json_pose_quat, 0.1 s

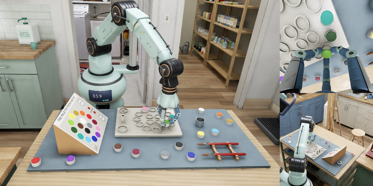R 482 343 69, 1 0 -100, 87 49 1, 25, tips 0 -20 145, 19 10 145, -18 10 146. Base. Camera 1221 167 591, -89 7 -45, 6 100 3
{"arm": {"position": [0.482, 0.343, 0.069], "rotation": [0.003, 0.505, 0.863, 0.004], "gripper": 0.025, "thumb": [0.000, -0.020, 0.145], "index": [0.019, 0.010, 0.145], "middle": [-0.018, 0.010, 0.146]}, "base": [0.000, 0.000, 0.000]}

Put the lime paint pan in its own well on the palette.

{"arm": {"position": [0.482, 0.343, 0.063], "gripper": 0.011, "thumb": [0.000, -0.010, 0.141], "index": [0.005, 0.003, 0.139], "middle": [-0.004, 0.003, 0.139]}}
